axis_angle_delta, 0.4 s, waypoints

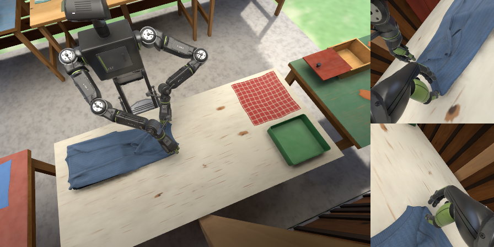R 603 140 62, -1 1 -100, 88 48 -1, 26, tips 15 26 124, 24 68 126, 6 67 125, -10 40 66, -21 39 60. L 402 151 58, 0 0 -100, -91 42 0, 26, tips 15 -27 125, 24 -67 126, 7 -67 125, -10 -40 66, -22 -39 60. Base. Camera 974 129 1138, -42 12 -90, 35 94 -4

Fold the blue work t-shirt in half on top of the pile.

right position: -0.2 -1.4 -4.1; rotation: 0.37 -0.55 0.74 0.6; gripper: 2.7; thumb: 0.0 0.0 0.0; index: 0.0 0.0 0.0; middle: 0.0 0.0 0.0; little: 0.0 0.0 0.0
left position: 0.5 -1.0 -3.7; rotation: -0.09 0.07 -0.99 0.4; thumb: 0.0 0.0 0.0; index: 0.0 0.0 0.0; middle: 0.0 0.0 0.0; ring: 0.0 0.0 0.0; little: 0.0 0.0 0.0
base: 0.0 0.0 0.0
